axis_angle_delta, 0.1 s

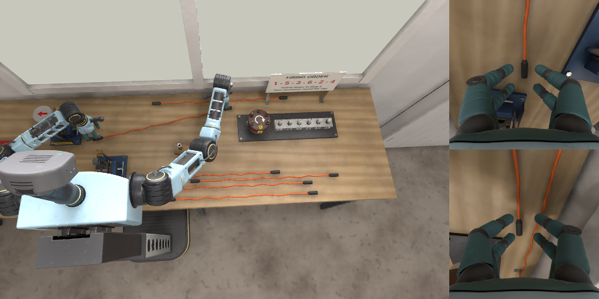R 556 -480 81, 9 2 -100, 98 20 10, 32, tips 19 -24 131, 19 24 131, -19 24 131, -19 -24 131. L 431 143 80, 0 1 -100, -98 -19 0, 32, tips 19 24 131, 19 -24 131, -19 -24 131, -19 24 131. Base. Camera -97 -432 1306, 31 -4 -95, -7 -100 2

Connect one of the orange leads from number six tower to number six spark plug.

right position: 0.0 0.0 0.0; rotation: 0.91 -0.41 -0.08 0.1; gripper: 3.2; thumb: 0.0 0.0 0.0; index: 0.0 0.0 0.0; middle: 0.0 0.0 0.0; ring: 0.0 0.0 0.0
left position: 0.0 0.0 0.0; rotation: 0.98 -0.20 -0.09 0.1; gripper: 3.1; thumb: 0.0 -0.2 0.0; index: 0.0 0.2 0.0; middle: 0.0 0.2 0.0; ring: 0.0 -0.2 0.0
